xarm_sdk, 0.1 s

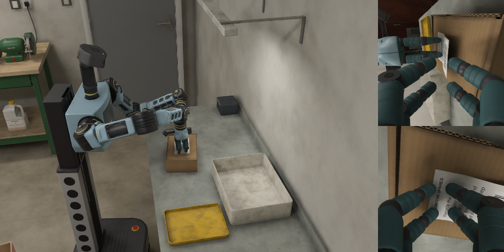R 462 -10 94, 2 1 -100, -22 97 1, 11, tips 19 -13 131, 19 13 131, -19 17 132, -19 -11 131. L 456 138 135, 1 -93 -37, 0 37 -93, 13, tips 18 16 131, 19 -14 131, -19 -14 131, -19 16 131. Base. Camera 520 -1577 1222, -1 85 -53, 100 0 -2
right.set_servo_cartesian([462.1, -10.5, 94.4, 179.4, 1.0, -167.1])
right.set_gripper_position(82)
right.move_thumb(18.6, -13.5, 130.8)
right.move_index(18.6, 13.5, 131.2)
right.move_middle(-18.6, 17.0, 131.8)
right.move_ring(-18.6, -11.2, 131.1)
left.set_servo_cartesian([456.2, 137.7, 134.7, -112.0, 0.5, -179.3])
left.set_gripper_position(102)
left.move_thumb(18.3, 16.2, 131.0)
left.move_index(18.6, -13.5, 130.7)
left.move_middle(-18.6, -13.8, 130.9)
left.move_ring(-18.6, 15.9, 130.8)
base.move(0.0, 0.0, 0.0)

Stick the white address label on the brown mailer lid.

right.set_servo_cartesian([461.3, -13.4, 84.5, 180.0, -0.3, -167.2])
right.set_gripper_position(83)
right.move_thumb(18.6, -13.7, 130.8)
right.move_index(18.6, 14.1, 131.4)
right.move_middle(-18.6, 18.3, 133.7)
right.move_ring(-18.6, -18.6, 133.3)
left.set_servo_cartesian([456.8, 172.0, 150.5, -112.1, 0.4, -179.4])
left.set_gripper_position(139)
left.move_thumb(18.3, 17.3, 131.1)
left.move_index(18.6, -17.1, 131.3)
left.move_middle(-18.6, -17.4, 131.5)
left.move_ring(-18.6, 17.2, 130.8)
